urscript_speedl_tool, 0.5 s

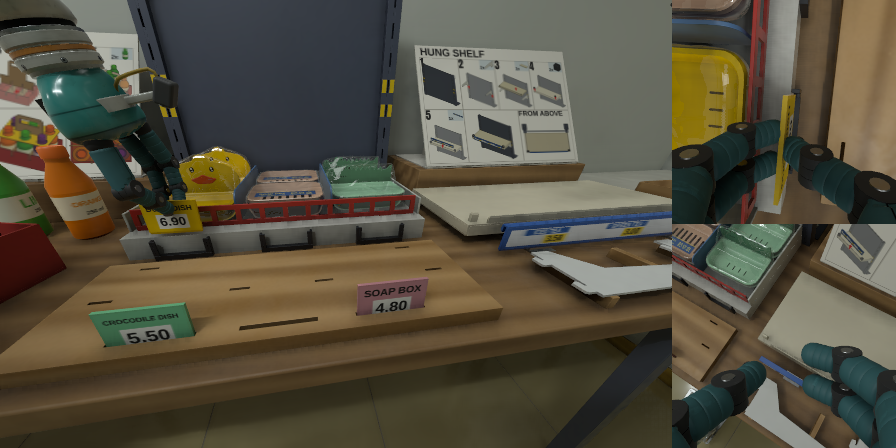R 324 -117 284, -38 83 42, 74 0 67, 23, tips 0 -20 145, 12 19 146, -12 20 146. L -228 106 282, 17 97 18, 18 15 -97, 0, tips 0 6 145, 12 -8 147, -12 -8 146. Base. Head -7 26. Camera 174, 0 44 90, 100 0 0

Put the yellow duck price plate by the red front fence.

speedl(in_tool([0.000, 0.000, 0.000, 0.00, 0.00, 0.00]), a=5) # right
rq_move(208) # right
set_thumb([0.000, 0.000, 0.000]) # right
set_index([0.000, 0.000, 0.000]) # right
set_middle([0.000, 0.000, 0.000]) # right
speedl(in_tool([-0.003, 0.005, 0.020, 0.06, 0.01, -0.01]), a=5) # left
rq_move(254) # left
set_thumb([0.000, 0.000, 0.000]) # left
set_index([0.000, 0.000, 0.000]) # left
set_middle([0.000, 0.000, 0.000]) # left
set_base([0.000, 0.000, 0.000])
set_head([0.00, 0.00])
